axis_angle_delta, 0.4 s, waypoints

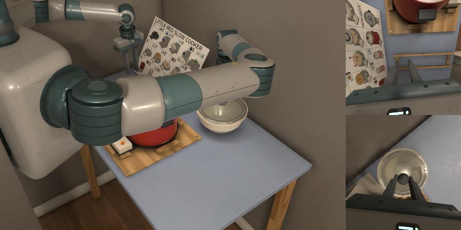R 732 -183 142, 0 0 -100, -90 -44 -1, 39. L 686 253 149, 0 0 -100, -97 24 0, 32. Base. Camera -252 -666 961, 62 46 -64, 58 -81 -2

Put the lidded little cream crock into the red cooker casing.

right position: -0.8 -1.5 -0.1; rotation: -0.40 0.71 -0.58 0.3; gripper: 0.0
left position: 0.0 0.0 0.0; rotation: 1.00 0.01 0.05 0.1
base: 0.0 0.0 0.0
